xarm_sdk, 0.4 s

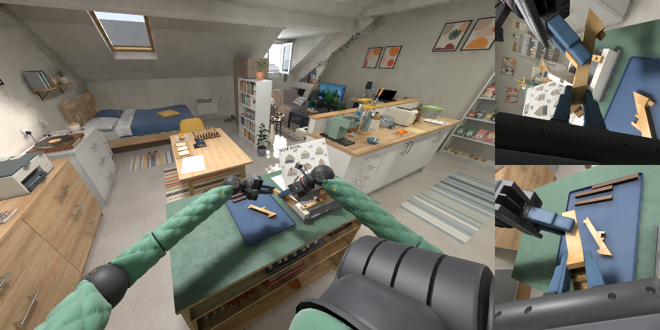R 516 -546 1064, 58 41 -71, 20 -91 -36, 22. L 573 -527 1063, -32 -88 -34, -2 37 -93, 18. Base. Camera 132 -62 1610, 68 -50 -54, -59 -81 0
right.set_servo_cartesian([516.3, -546.5, 1063.7, -152.9, -37.4, -5.2])
right.set_gripper_position(167)
left.set_servo_cartesian([572.9, -527.3, 1063.1, -110.1, -8.0, 162.9])
left.set_gripper_position(141)
base.move(0.0, 0.0, 0.0)

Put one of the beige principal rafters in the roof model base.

right.set_servo_cartesian([516.1, -546.4, 1063.9, -153.0, -37.5, -5.1])
right.set_gripper_position(3)
left.set_servo_cartesian([573.1, -527.7, 1063.4, -110.0, -7.6, 162.8])
left.set_gripper_position(256)
